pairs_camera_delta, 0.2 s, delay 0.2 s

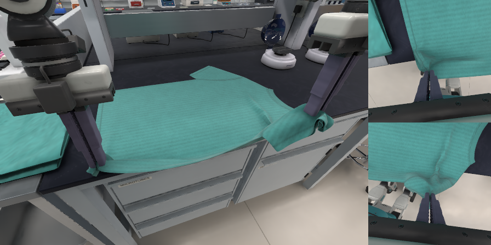R 274 -30 335, 2 80 61, 96 -19 22, 4. L -169 70 310, 6 86 52, 96 -19 21, 4. Base. Head -3 41. Camera 1191, 0 -75 -66

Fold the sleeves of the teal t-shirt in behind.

R: position x=-17 y=-50 z=+31 rotation rx=-1.4 ry=+0.4 rz=-0.3 grip=-1 | L: position x=-8 y=-21 z=+16 rotation rx=-4.8 ry=+0.8 rz=-0.9 | head pan=+0.1 tilt=-0.1
